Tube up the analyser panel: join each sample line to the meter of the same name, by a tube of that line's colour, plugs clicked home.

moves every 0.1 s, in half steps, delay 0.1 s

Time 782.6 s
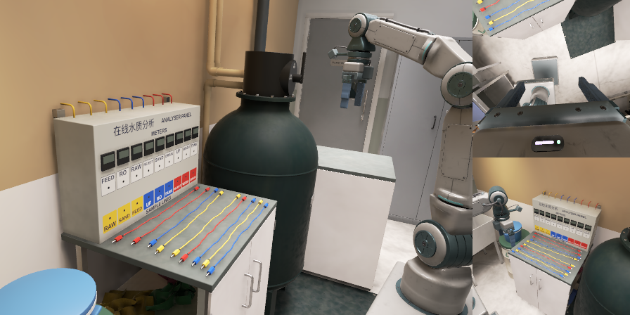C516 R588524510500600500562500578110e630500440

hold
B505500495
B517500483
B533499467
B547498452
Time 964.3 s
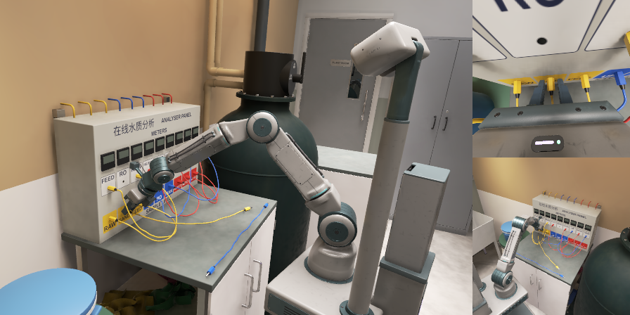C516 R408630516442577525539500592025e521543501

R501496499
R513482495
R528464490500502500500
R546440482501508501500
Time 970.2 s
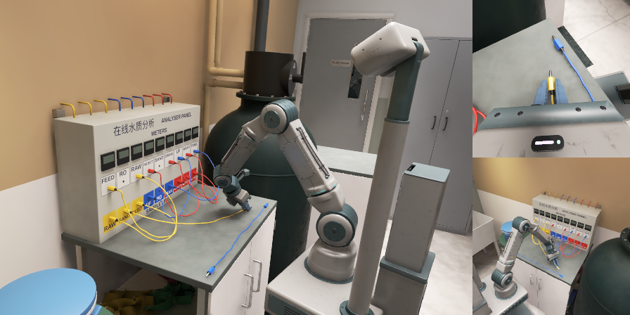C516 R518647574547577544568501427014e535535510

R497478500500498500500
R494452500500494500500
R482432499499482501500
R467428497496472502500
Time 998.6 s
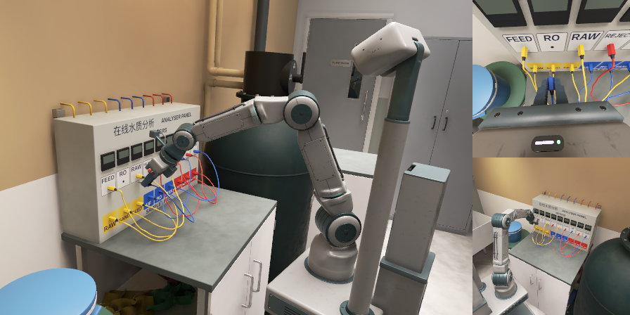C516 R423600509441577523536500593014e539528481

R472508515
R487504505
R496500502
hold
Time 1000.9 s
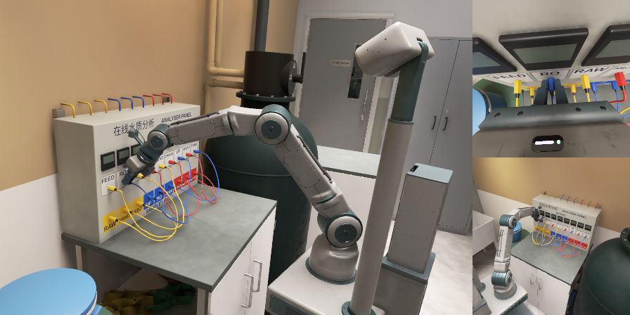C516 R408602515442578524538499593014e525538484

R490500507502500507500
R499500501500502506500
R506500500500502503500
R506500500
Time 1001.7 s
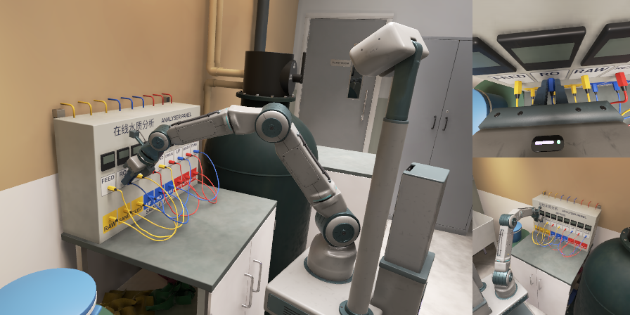C516 R408602515440576524538500592014e527536484

R507498498
hold
R507498498499500499511
hold
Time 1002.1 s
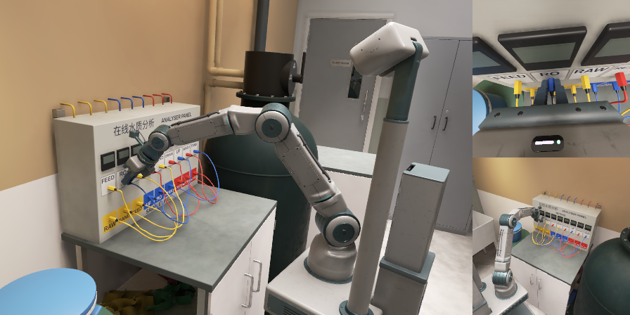C516 R408602515440576525538500592017e527536483

R504498498500500500500
R501502501
R503498503
R514482499
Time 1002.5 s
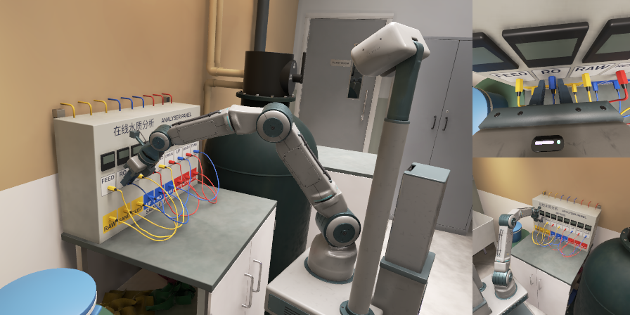C516 R409602514440576524538500593025e528536483

R529468489
R554456479
R577452475500502497535
R590448488
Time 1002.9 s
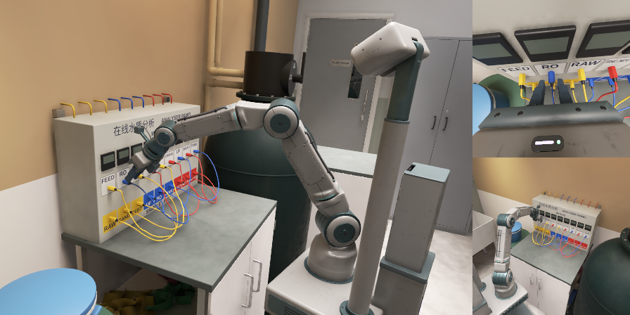C516 R416595512440576524538500593025e539529481

R592446500498500496500
R587442517497500492500
R583436530495500490500
R580434538495500490500
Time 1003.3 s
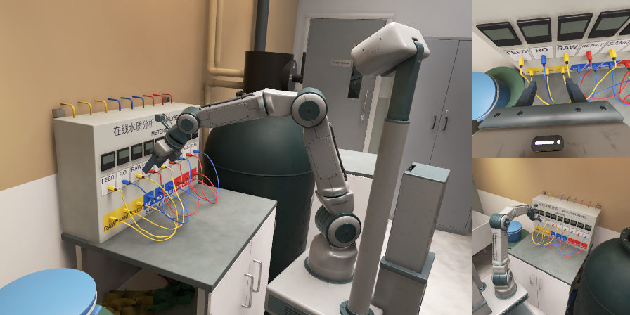C516 R435583513443579524538500592060e556521483

R577432541497500492500
R573434542497500492500
R567438540497500492500
R555450532497500492500
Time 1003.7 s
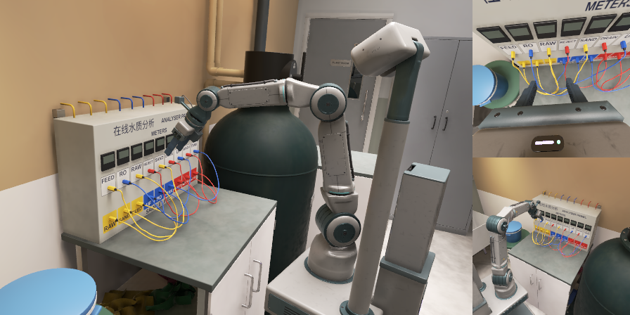C516 R451569522448583522538500592060e568518486

R539464522
R519482512498500496500
R509492505
R503498503
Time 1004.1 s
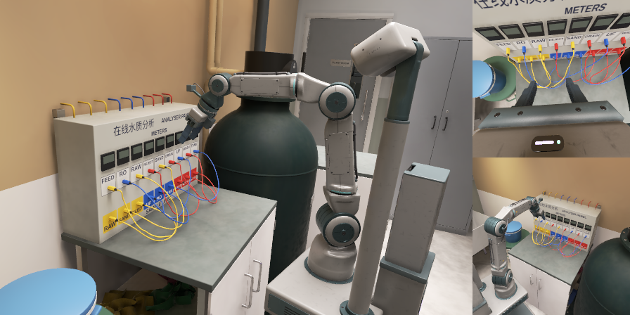C516 R458563526451585520538500593060e571518487

hold
hold
hold
hold
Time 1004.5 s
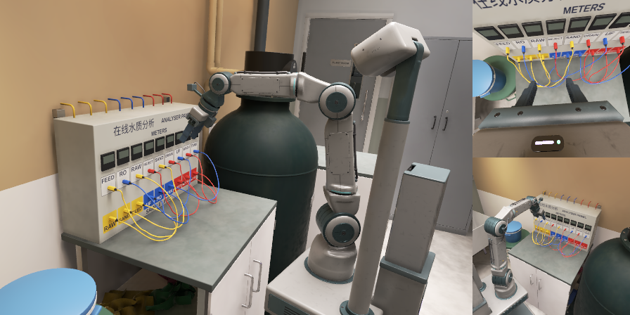C516 R458563526451585520538500592060e571518487

hold
hold
hold
hold
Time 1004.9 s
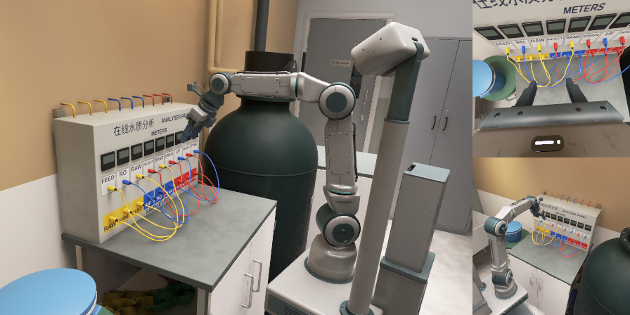C516 R458563526451585520538500592060e571518487

hold
hold
hold
hold
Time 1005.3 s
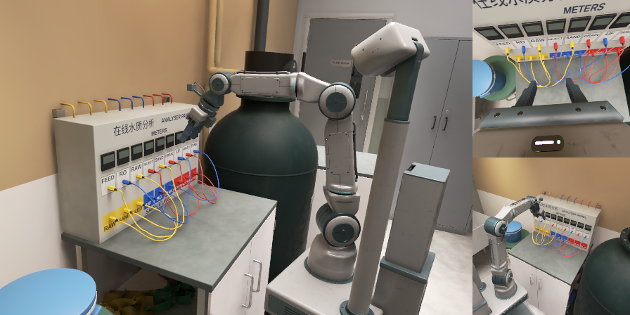C516 R458563526451585520538500592060e571518487

done
